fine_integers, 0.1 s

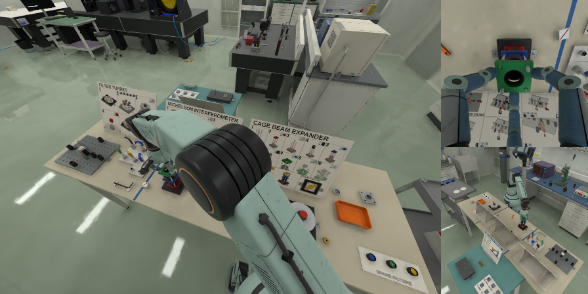R 282 560 146, 1 0 -100, 50 87 0, 52, tips 0 -39 146, 33 19 146, -21 12 146. Base. Camera 41 234 699, 59 20 -78, 33 -95 0
28199,56001,14619,8061,30258,23,5156,0,-3922,14642,3279,1874,14615,-2127,1189,14601,0,0,0

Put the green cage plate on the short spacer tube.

28203,56012,13032,8063,30258,25,3648,0,-2721,14344,2275,625,14215,-1827,889,14401,-7,20,0
